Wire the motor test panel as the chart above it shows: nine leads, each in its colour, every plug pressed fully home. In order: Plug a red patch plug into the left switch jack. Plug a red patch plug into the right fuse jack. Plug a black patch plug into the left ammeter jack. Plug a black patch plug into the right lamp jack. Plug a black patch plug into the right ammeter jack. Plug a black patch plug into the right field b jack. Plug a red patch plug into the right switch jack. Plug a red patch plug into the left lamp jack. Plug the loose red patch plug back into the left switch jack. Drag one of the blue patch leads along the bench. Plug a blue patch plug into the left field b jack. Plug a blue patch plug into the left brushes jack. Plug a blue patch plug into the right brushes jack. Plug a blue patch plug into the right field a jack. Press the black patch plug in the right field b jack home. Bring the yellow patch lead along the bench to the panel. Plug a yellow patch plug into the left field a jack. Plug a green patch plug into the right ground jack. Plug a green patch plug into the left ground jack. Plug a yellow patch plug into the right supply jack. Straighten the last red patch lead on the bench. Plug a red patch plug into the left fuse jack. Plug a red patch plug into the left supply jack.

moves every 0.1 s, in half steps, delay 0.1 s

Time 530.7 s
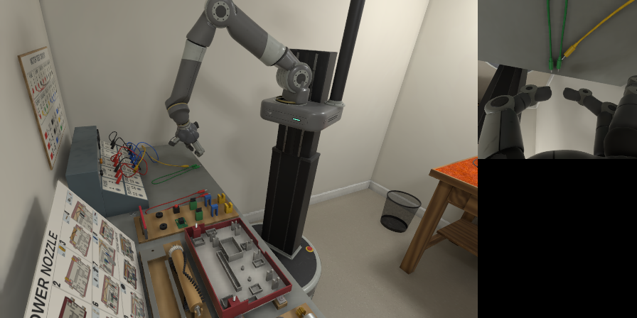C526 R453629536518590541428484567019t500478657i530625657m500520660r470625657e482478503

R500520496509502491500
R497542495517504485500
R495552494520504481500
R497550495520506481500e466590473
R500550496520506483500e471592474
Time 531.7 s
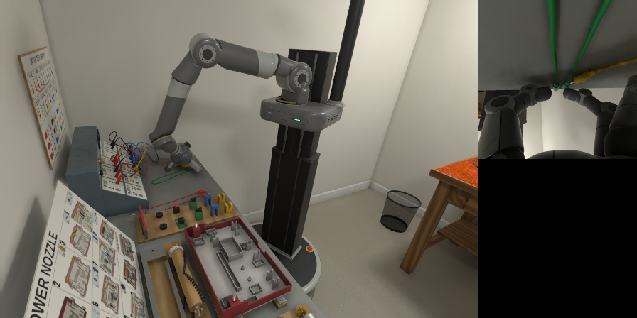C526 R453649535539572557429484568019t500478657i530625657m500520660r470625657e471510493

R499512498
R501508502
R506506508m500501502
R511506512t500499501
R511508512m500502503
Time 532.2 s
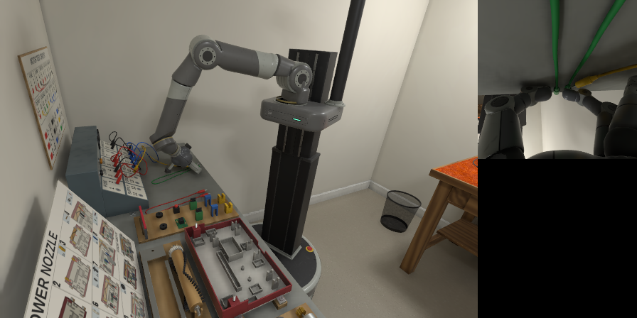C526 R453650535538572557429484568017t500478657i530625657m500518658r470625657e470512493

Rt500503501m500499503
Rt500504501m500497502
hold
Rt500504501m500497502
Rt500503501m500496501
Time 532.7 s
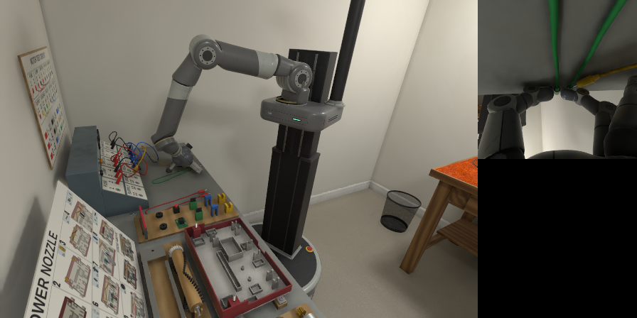C526 R454651536539572557429484568010t500482657i530625657m500515660r470625657e470512493

Rm500496500
R502506504t500503501m500496501
Rt500499501m500499500
Rt500500499i500498502m500497498r500497503
Rt500501499i500493506m500495497r500493506
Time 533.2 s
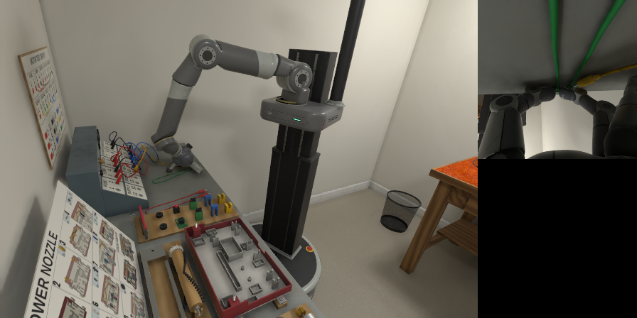C526 R454651536539572557429484568005t500485657i530625657m500513660r470625657e470512493

Ri500492506r500493506
R502498504t500502500i500492507r500492506
R502490504i500492506r500492506
R501482502i500492506m500496499r500492506
R500476500t500501499i500495504m500498499r500493505
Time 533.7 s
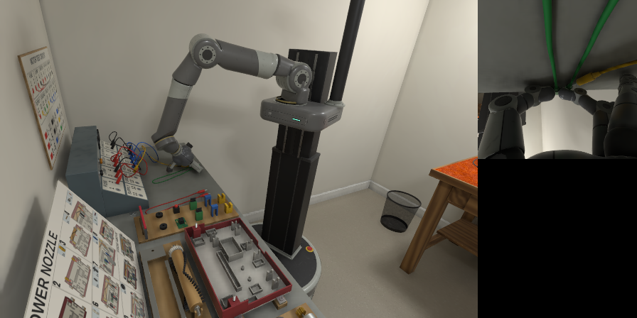C526 R454649537539572557429484568005t500484657i530614666m500512660r470614666e470511493

R500474500i500498501r500497502
R500474500i500501499r500500499
R500482500t500502500i500504497r500501499
hold
hold
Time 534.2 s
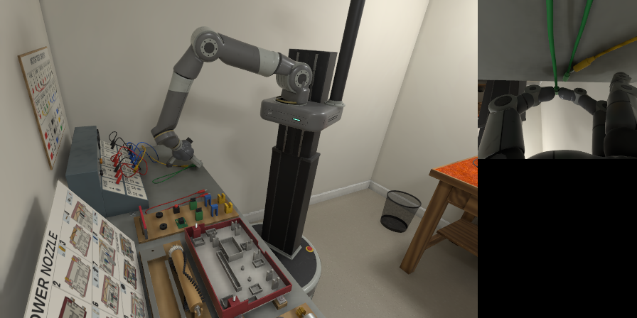C526 R454643537539572557429484568005t500484657i530610669m500512660r470610668e472505493

hold
R500498500t500503498i500502498m500495498
R500496500t500506497i500499500m500491496r500496503
R500492500t500506496i500497502m500490495r500493504
R500488500t500507496i500497502m500489494r500492505
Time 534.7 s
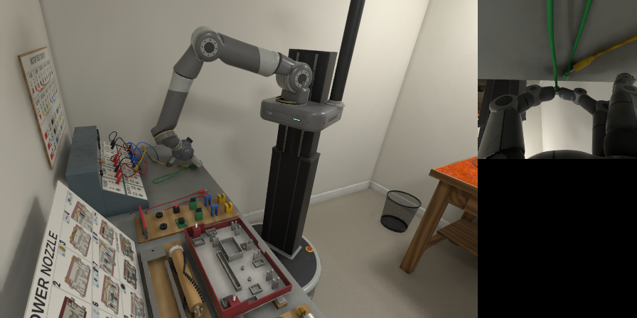C526 R454643537539572557429484568005t500484658i530611668m500512660r470609669e472505493

R500480500r500494504
R501472497500502500500i500501500r500493503
R499456485498506505500i500501499r500496502
R496444471496512513500
R496448466494518519500t500508496i500499500m500488494r500496502e523434515
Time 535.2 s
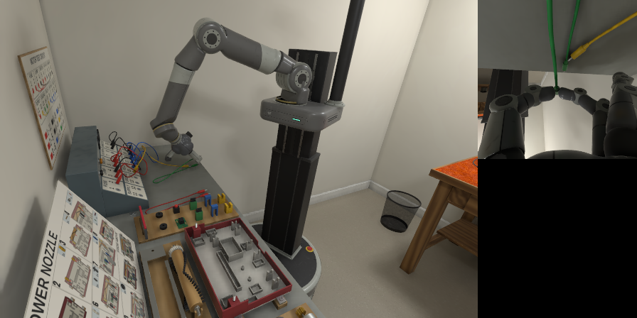C526 R454634534538574555431483571004t500484658i530607671m500512660r470599674e474498493

R495460469491524522500t500507496i500496502m500489494e521440523
R493468472489526523500i500495503
R494472471487526522500t500508495i500494503m500487492
R494474471485526523500t500507496i500495503m500489494r500499500
R493476472485524523500m500488493
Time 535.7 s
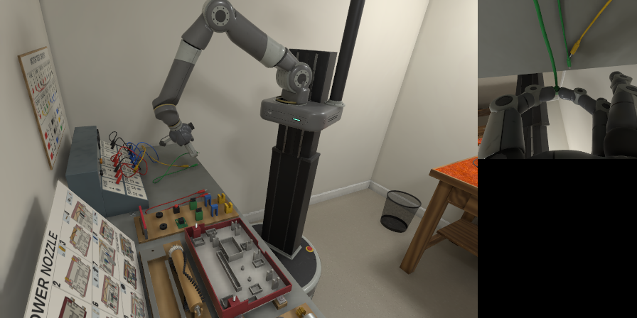C526 R452624525531587539454478586004t500484658i530602673m500512660r470595676e481481498

R491480473485524523500t500509495i500496501m500486492
R489482474483524524500t500508495i500498501m500487493r500499500
R490482476482524523500t500509495i500498501m500486492
R491484478481522523500t500508495i500496502m500488493
R491486478481520525500t500509495i500498501m500486492
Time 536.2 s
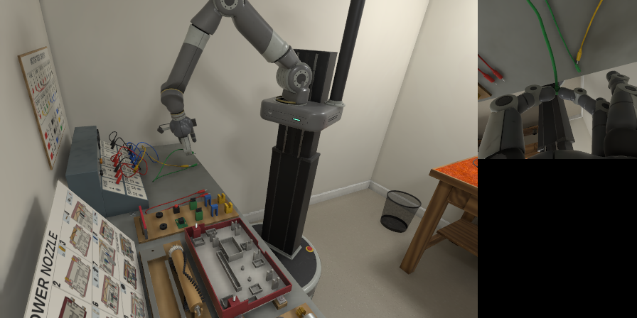C526 R449619517517597519480484597004t500484658i530598675m500512661r470594676e488469504

R491486478484522526500t500510494m500484490r500501500
R491486478482522527500t500512493i500499500m500482489
R489488479482520527500t500510493m500484490
R487490480485518528500t500512493m500482489
R486490478486518530500t500513492m500480487
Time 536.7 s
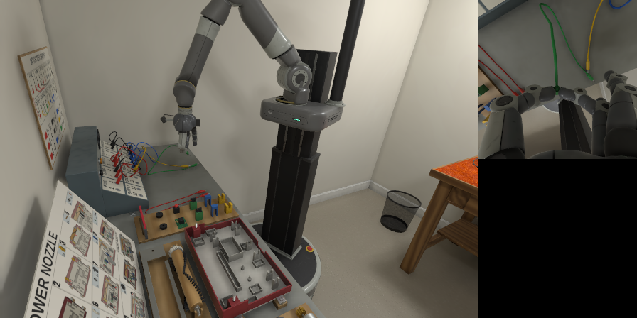C526 R446616511494600502502498600004t500485658i530594677m500512661r470595676e495460511

R486492478487518531500t500514491m500478485
R487492480488516533500
R487494480490516532500
R484496477494516532500
R484498477498516535500t500513492m500480487
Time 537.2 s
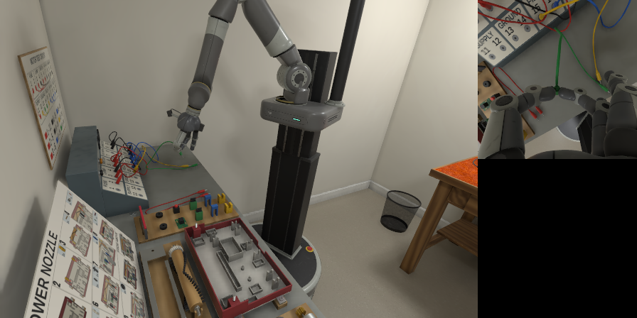C526 R441614505464593495517511598004t500485658i530594677m500512661r470595676e499456515

R484498477499514537500t500514490m500478485
R483498480502514535500e490524440
R481502480504516534500e487532426
R478502475507516535500t500514491
R479504477508516534500
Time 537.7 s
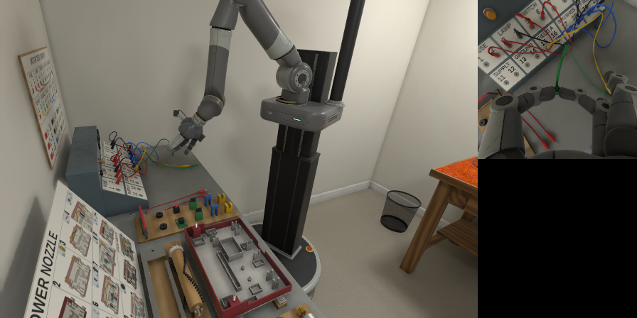C526 R435613499436577503527518595004t500485658i530594676m500512661r470595676e497461501

R477506478510518533500
R473508478510520533500
R471512474509520531500
R468516473509522531500
R465520475507524532500
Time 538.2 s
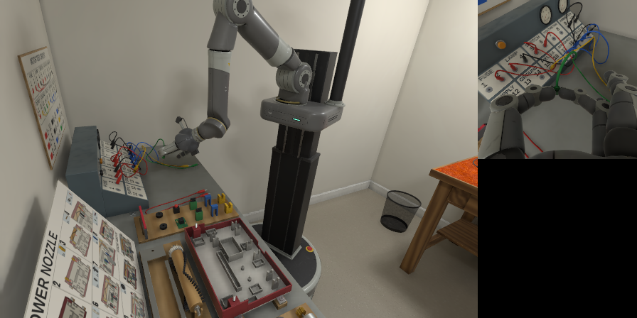C526 R427614493419554521537520591004t500485658i530594676m500512661r470595676e494476479

R460526474504524529500
R451536471499524530500
R445546472498522528500
R448554473497514517500
R454554476e478572496
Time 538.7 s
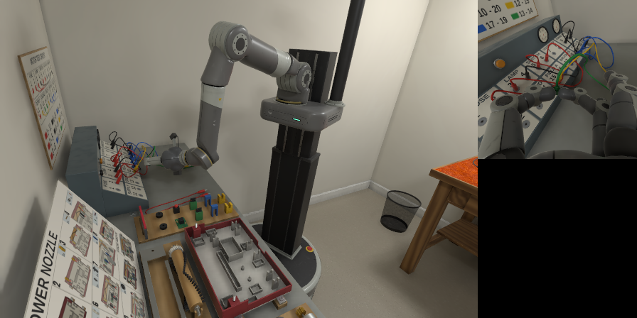C526 R414623487414532540549531581004t500485658i530594676m500512661r470595676e493501461

R465548484
R475538490
R487522493
hold
Rt500513491m500480487
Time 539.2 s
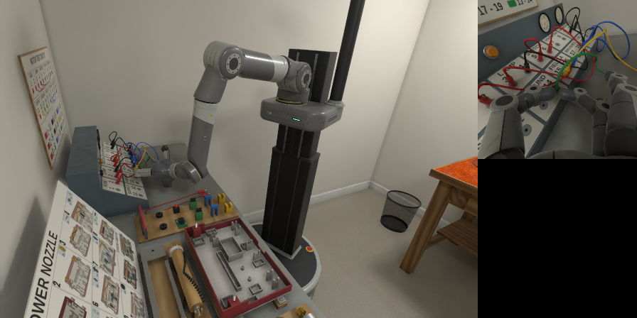C526 R407632483414531541550532581004t500485658i530594676m500512661r470595676e489515461

Rt500509494i500498501m500485491r500498501
Rt500507496m500489494r500497501
R496498502r500499500
R488492508i500500499
R483490511i500501499r500502499
